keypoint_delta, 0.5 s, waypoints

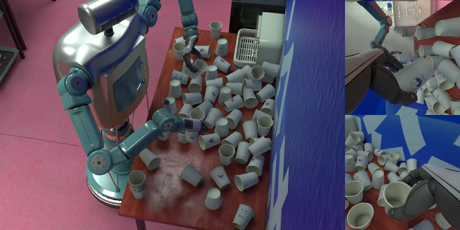R 42 1415 1053, 2 91 42, 100 1 -7, 58, tips 15 10 124, 21 83 125, 4 83 125. L 83 1389 1391, 55 63 -54, 58 17 79, 57, tips 16 -11 124, 21 -83 125, 4 -83 126. Base. Camera 1614, -2 78 62, 100 3 0

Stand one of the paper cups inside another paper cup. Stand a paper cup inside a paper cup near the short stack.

R481522581485499485475499515t500502500i500498500m500500500 L448536712516420435491445469t500497500i500501500m500501500 B500500500
